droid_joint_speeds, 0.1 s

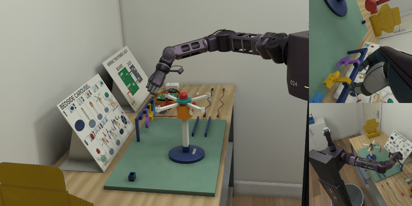R joints 53 89 -62 75 123 -48 -87, 457 -528 162, 32 -27 -91, 64 77 0, 16, tips 13 19 104, 13 59 105, 6 37 62, -8 33 55, -18 33 50. Torso joints 627. Base. Camera 1169 1002 730, -40 -85 -34, -89 44 -7

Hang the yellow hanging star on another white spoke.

[-0.11, -0.24, -0.05, -0.38, 0.14, 0.06, -0.32, 0.79, 0.000, 0.000, 0.000, 0.000, 0.000, 0.000, 0.000, 0.000, 0.000, 0.000, 0.000, 0.000, 0.000, 0.000, 0.000, -0.001, 0.000, 0.000, 0.00]
